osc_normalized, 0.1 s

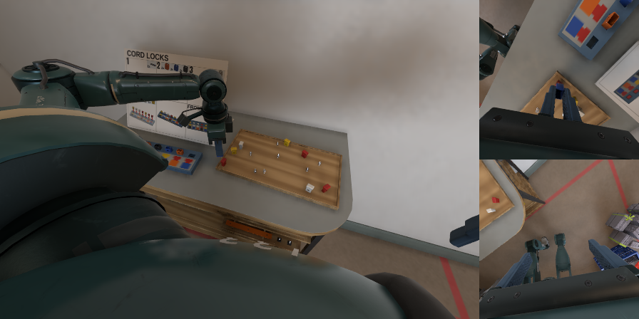R 343 -176 1032, 0 0 -100, 0 -100 0, 110. L 375 370 858, -1 -1 -100, 70 72 -1, 14. Base. Head 40 48. Camera 90 50 1281, 52 43 -74, 64 -77 0

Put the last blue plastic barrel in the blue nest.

[0.000, 0.000, 0.000, 0.000, 0.000, 0.000, -1.00, -0.044, 0.129, -0.001, -0.003, 0.001, -0.107, 0.99, 0.000, 0.000, 0.000, 0.000, 0.000]
